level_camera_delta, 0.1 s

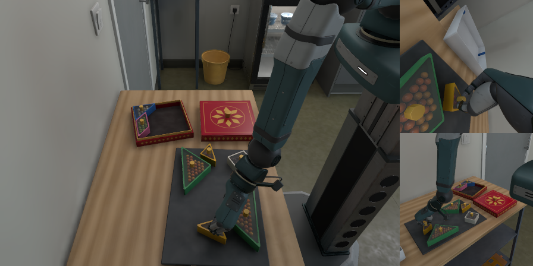R 49 670 383, -38 91 16, -39 0 -92, 4, tips 16 33 124, 16 58 125, 7 45 64. Base. Camera 1564, 1 67 74, 100 -2 0

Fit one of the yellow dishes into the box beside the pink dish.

R498500502507487509496t501506498i501494498m500500500 B500500500
